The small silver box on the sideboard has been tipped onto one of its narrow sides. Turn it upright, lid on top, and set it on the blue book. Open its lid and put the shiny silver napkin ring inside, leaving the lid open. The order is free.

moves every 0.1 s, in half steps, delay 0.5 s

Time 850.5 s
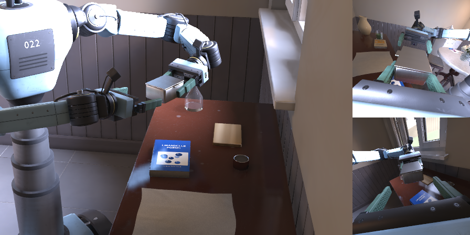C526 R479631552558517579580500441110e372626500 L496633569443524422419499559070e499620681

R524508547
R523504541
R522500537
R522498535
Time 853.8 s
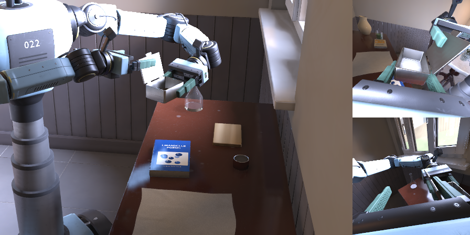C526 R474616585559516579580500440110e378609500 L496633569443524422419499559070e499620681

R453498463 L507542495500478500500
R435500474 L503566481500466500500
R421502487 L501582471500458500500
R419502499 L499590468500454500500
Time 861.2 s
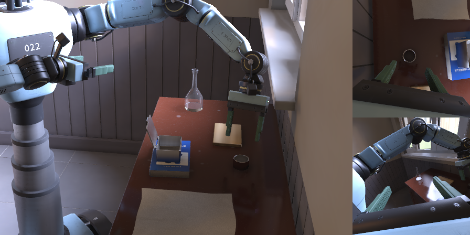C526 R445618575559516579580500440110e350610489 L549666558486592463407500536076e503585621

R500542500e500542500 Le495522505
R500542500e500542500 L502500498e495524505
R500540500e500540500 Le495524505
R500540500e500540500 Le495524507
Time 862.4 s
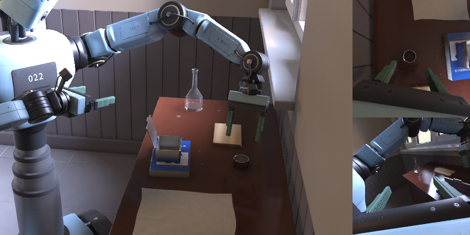C526 R445642575559516579580500440110e350635489 L549666558486592464407500536076e500598624

hold
hold
L500504498498492500500e502504510
L497508494496482501500e504500522
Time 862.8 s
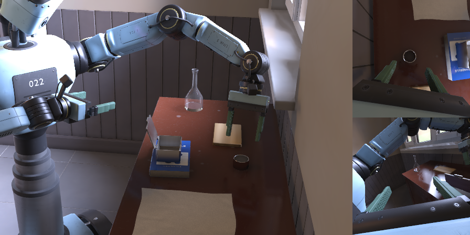C526 R445645575559516579580500440110e350638489 L549666558487592464407500536076e500600624

L496514490496468503500e503496528
L495518485494458501494e503492528
L495526483494458501500e502496522
L497532480494466501500e504504510
L499536480496480501500e508516499
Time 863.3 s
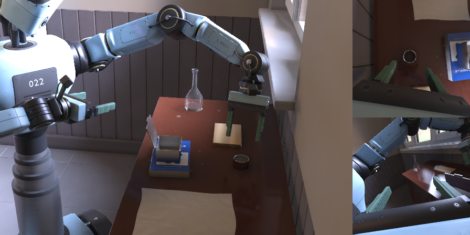C526 R445646575559516579580500440110e350638489 L549667558488592462405500532076e500600626

L501538480500492498500e511524492
L501536484
L502528486500500500500
L500520490
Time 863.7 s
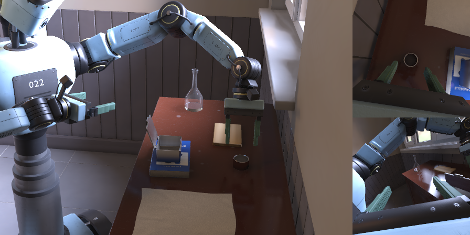C526 R445645575559516579580500440110e350638489 L548671555498590457400500504070e501599631

L499514494500500500464
hold
hold
hold
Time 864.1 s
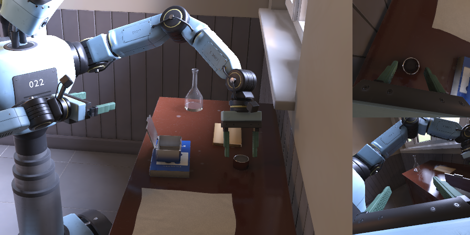C526 R445645575559516579580500440110e350638489 L548679551501590456400500497070e503604628

hold
hold
hold
hold
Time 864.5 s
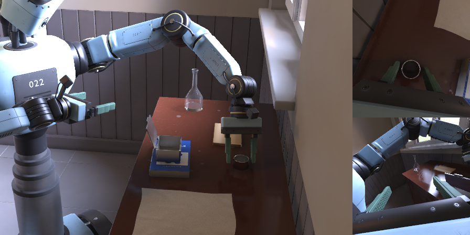C526 R445645575559516579580500440110e350638489 L548682549501590456400500497045e503605627

hold
hold
L500500498
hold
L500500498
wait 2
L500492502
L499484504
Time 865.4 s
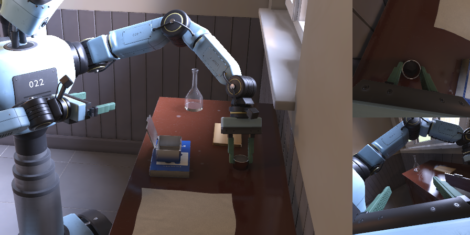C526 R445645575559516579580500440110e350638489 L548682549501590456400500497044e503605627

L498472511500502500500
L492464513500506500500
L482458513500518500500
L467460511500530500500
L453468508500542502500
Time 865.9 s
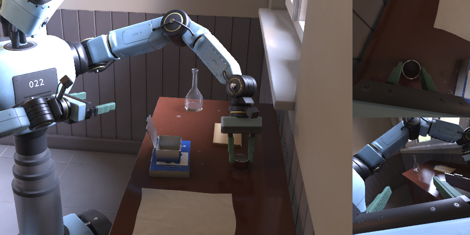C526 R445645575559516579580500440110e350638489 L548680549501590456400500497044e503604628

L442476504500552502500
L438480502500556500500
L438480504500558500500
L436480507500558502500
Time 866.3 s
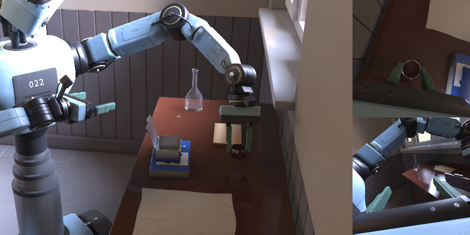C526 R445645575559516579580500440110e350638489 L544672552496590456400500510044e502600633

L436482505500558502500
L438480504500558500500
L438478506500558500500
L439480508500558502500
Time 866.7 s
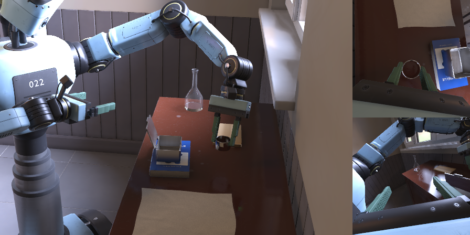C526 R445645575559516579580500440110e350638489 L531667554479590462413501549044e502600635

L439480508500558502500
L440480508500558500500
L442482508500556500500
L450492506500550502500
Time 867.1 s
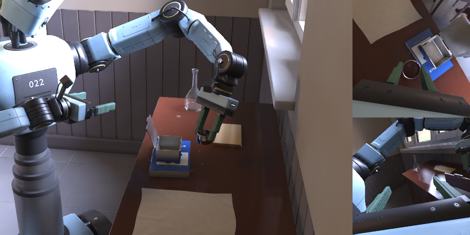C526 R445645575559516579580500440110e350638489 L517662555465590474442501581044e501599634

L462504504500540502500
L474516504500526500500
L484524503500514500500
L494524501500506500500
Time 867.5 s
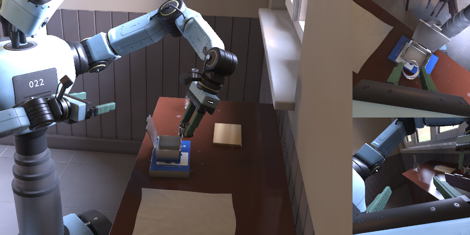C526 R445645575559516579580500440110e350638489 L504658557457590492482500598044e500597630

L500518500
L500510500
hold
hold
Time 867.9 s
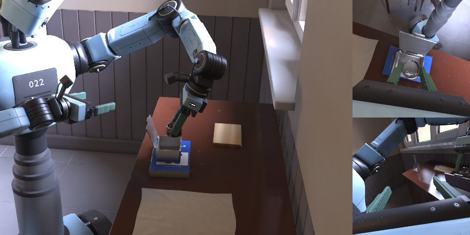C526 R445645575559516579580500440110e350638489 L498661558456590501504500600044e500598628

hold
L496500499
L491502497500502500500
L489508496
